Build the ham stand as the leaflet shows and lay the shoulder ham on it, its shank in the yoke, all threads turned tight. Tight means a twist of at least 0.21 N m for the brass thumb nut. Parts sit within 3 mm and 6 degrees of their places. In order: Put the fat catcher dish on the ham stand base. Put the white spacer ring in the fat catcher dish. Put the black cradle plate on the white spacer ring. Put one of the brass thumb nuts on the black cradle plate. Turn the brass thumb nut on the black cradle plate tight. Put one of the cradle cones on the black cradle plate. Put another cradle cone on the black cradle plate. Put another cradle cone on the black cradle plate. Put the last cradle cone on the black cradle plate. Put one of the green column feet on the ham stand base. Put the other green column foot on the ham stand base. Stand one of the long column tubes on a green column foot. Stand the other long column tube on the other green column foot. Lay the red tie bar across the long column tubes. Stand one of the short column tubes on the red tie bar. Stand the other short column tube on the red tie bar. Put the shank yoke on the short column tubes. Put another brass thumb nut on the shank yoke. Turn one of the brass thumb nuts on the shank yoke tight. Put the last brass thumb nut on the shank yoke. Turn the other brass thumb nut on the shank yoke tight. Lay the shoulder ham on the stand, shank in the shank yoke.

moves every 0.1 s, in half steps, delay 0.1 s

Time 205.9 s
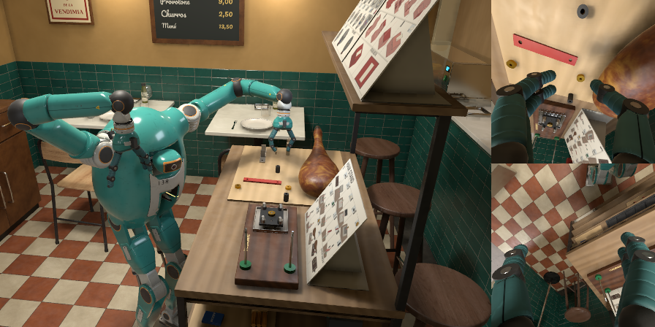C525 R408646536500600501556500583126t500425646i512574647m488574647e334597538 L540680679497598479599505512048t500533646i512468647m488468647e489626743

hold
hold
L500500502
L505496524502500500500
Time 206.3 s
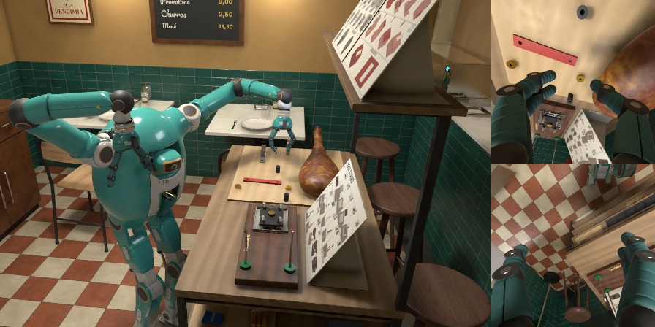C525 R408645536500600500556500583126t500425646i512574647m488574647e334597538 L540680679498598479599505512048t500533646i512468647m488468647e488626743

L513494551504500500500
L520496581506498498500
L522500601508498498500
L526504614510500499500
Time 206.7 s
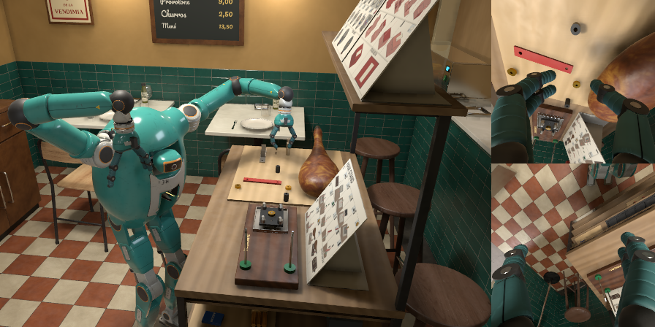C525 R408645536500600500556500583126t500425646i512574647m488574647e334597538 L543679692498598482599504513048t500533646i512468647m488468647e483623746

L528508618512500499500
L529514620512498499500
L529518620510498499500
L527522620510500499500
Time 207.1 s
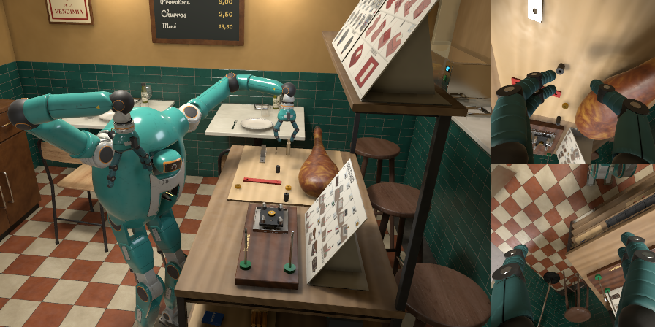C525 R408645536500600500556500583126t500425646i512574647m488574647e334597538 L549681718499599489599503514048t500533646i512468647m488468647e480621748

L528526616512500499500
L526530612512498499500
L524532601510498497500
L518528579508500496500
